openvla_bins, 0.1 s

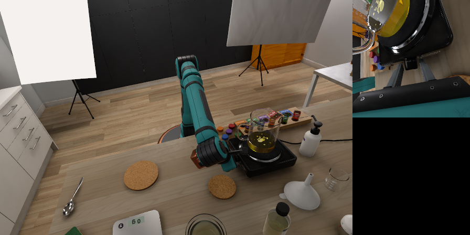R 249 178 820, 58 27 77, 27 83 -49, 42. Base. Camera 1603, -12 -80 -59

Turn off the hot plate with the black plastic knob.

128 128 128 128 128 128 98 128 128 128
